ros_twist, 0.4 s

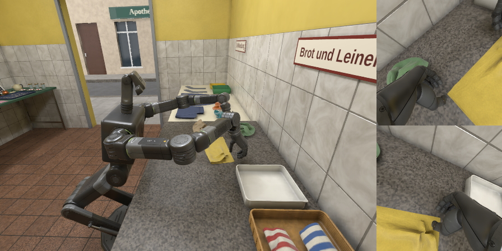R 647 -110 50, -27 25 -93, 92 -23 -33, 28, tips 15 25 124, 21 68 125, 4 69 125, -13 68 122, -28 71 109. L 654 156 50, -39 -8 -92, -90 26 36, 29, tips 15 -25 124, 21 -69 125, 4 -69 125, -12 -69 122, -28 -71 109. Base. Camera 381 -968 604, 1 91 -41, 100 -3 -3

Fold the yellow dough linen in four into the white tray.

right_twist: {linear: {x: -0.003, y: -0.017, z: 0.056}, angular: {x: -0.11, y: -0.22, z: -0.11}}
right_gripper: {position: 0.029}
right_thumb: {thumb_x: 0.000, thumb_y: 0.000, thumb_z: 0.000}
right_index: {index_x: 0.000, index_y: 0.000, index_z: 0.000}
right_middle: {middle_x: 0.000, middle_y: 0.000, middle_z: 0.000}
right_ring: {ring_x: 0.000, ring_y: 0.000, ring_z: 0.000}
right_little: {little_x: 0.000, little_y: 0.000, little_z: 0.000}
left_twist: {linear: {x: -0.002, y: 0.030, z: 0.057}, angular: {x: -0.08, y: -0.26, z: 0.02}}
left_gripper: {position: 0.028}
left_thumb: {thumb_x: 0.000, thumb_y: 0.000, thumb_z: 0.000}
left_index: {index_x: 0.000, index_y: 0.000, index_z: 0.000}
left_middle: {middle_x: 0.000, middle_y: 0.000, middle_z: 0.000}
left_ring: {ring_x: 0.000, ring_y: 0.000, ring_z: 0.000}
left_little: {little_x: 0.000, little_y: 0.000, little_z: 0.000}
cmd_vel: {linear: {x: 0.000, y: 0.000}, angular: {z: 0.000}}
